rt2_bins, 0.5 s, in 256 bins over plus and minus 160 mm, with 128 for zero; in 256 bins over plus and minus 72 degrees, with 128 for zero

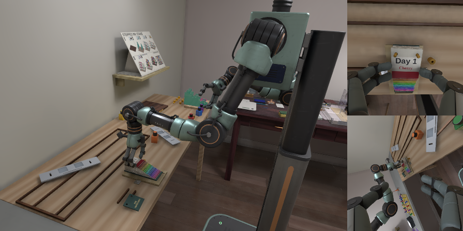R 331 -74 251, 35 79 -50, -30 -41 -86, 67, tips 0 -43 142, 12 41 143, -12 41 143. L 475 313 53, -3 -2 -100, 9 -100 2, 52, tips 0 36 134, 12 -32 132, -12 -33 132. Base. Camera -8 975 615, 40 -83 -39, -89 -45 5

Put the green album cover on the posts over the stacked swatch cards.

0 128 128 128 128 128 128 120 128 128 128 128 128 128 128 128 128 128 127 133 129 126 129 123 128 131 133 128 122 136 128 123 135 128 128 128
